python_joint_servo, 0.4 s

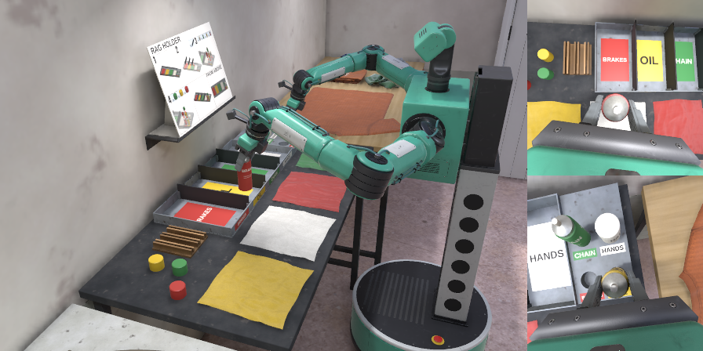R joints 103 45 -106 98 -98 70 -125, 681 -245 113, 34 0 -94, 1 -100 0, 44. L joints 129 76 -113 103 95 -79 18, 586 472 251, 41 -8 -91, -17 -99 1, 44. Torso joints 553. Base. Camera 18 1692 922, 33 -82 -47, -93 -36 -3
right.servo_j([1.800, 0.788, -1.842, 1.709, -1.709, 1.228, -2.189])
right.gripper.move(0.044)
left.servo_j([2.247, 1.321, -1.970, 1.802, 1.664, -1.373, 0.306])
left.gripper.move(0.044)
torso.move(0.553)
base.move(0.000, 0.000, 0.000)

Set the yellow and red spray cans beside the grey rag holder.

right.servo_j([1.792, 0.789, -1.844, 1.713, -1.718, 1.221, -2.184])
right.gripper.move(0.040)
left.gripper.move(0.040)
